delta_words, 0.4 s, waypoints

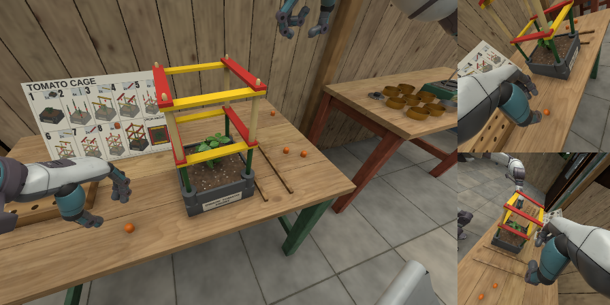R 181 99 532, -1 100 -1, -97 -1 -22, 23, tips 24 28 134, 25 89 135, 9 55 92. L -266 356 205, -1 100 -3, -30 -3 -95, 42, tips 21 -27 153, 34 -89 154, 9 -89 155. Base. Head -32 43. Camera 494, 0 68 73, 100 0 0

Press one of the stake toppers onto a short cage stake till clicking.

R right 1 down 1 away 1 tipaway 0 close 1t500500500i500499500m500500500 L left 5 down 62 away 9 cw 1 close 1t500500500i500500500m500500500 B500500500 E501500
